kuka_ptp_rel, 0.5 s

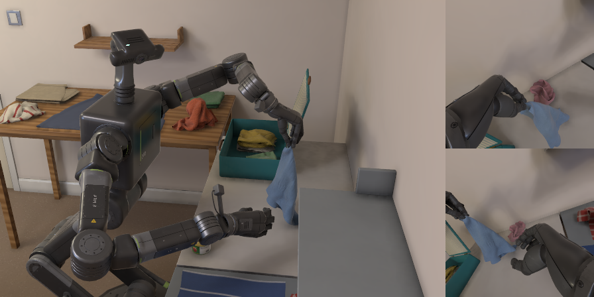R joints 43 65 -53 115 96 -15 47, 479 -136 153, 1 94 -34, 100 -1 1, 30, tips 15 24 124, 21 69 125, 4 69 125, -13 70 122, -27 71 109. L joints 115 26 -92 99 65 -87 82, 555 68 291, 14 2 -99, -98 -15 -14, 0, tips 15 -40 125, 22 -51 126, 8 -50 126, -13 -47 121, -28 -49 109. Torso joints 243. Base. Camera 644 -1337 951, -20 88 -44, 98 22 0

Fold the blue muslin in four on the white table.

R: GRIP(30.3)
L: PTP_REL {A1 5.09, A2 3.59, A3 1.74, A4 3.88, A5 3.67, A6 -5.16, A7 1.29}
